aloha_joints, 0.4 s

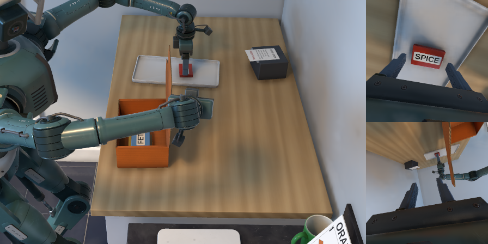R joints 124 42 -123 61 -6 72 105, 582 -189 292, 15 87 -48, -99 16 -1, 44. L joints 108 45 -119 66 -72 80 19, 566 370 39, 0 1 -100, 4 -100 -1, 93. Torso joints 356. Base. Camera 521 -1360 1187, 2 77 -64, 100 0 3
[1.876, 0.778, -2.080, 1.146, -1.256, 1.402, 0.324, 0.85, 2.167, 0.724, -2.141, 1.069, -0.112, 1.263, 1.838, 0.40, 0.356, 0.000, 0.000, 0.000]

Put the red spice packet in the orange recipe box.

[1.832, 0.776, -2.102, 1.146, -1.257, 1.340, 0.322, 0.85, 2.165, 0.720, -2.141, 1.063, -0.111, 1.266, 1.839, 0.40, 0.355, 0.000, 0.000, 0.000]
